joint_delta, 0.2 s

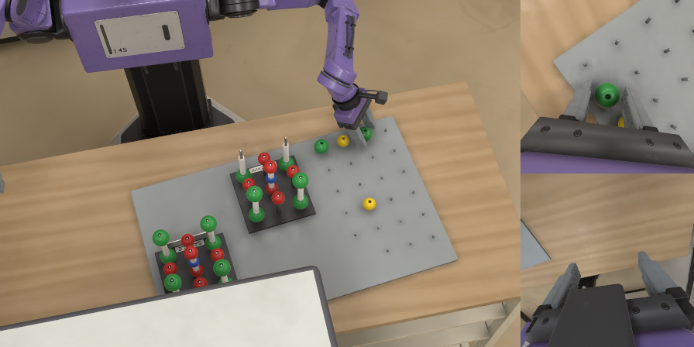R joints 155 -3 -23 77 42 -98 8, 528 -363 1089, 0 0 -100, 0 -100 0, 94. L joints 138 123 46 129 9 116 26, 367 522 832, 24 35 -91, 82 -57 0, 48. Torso joints 649. Base. Camera 1349 203 2542, -47 2 -88, 12 99 -4

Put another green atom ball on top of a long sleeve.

L499505495501497493503500 B500500500
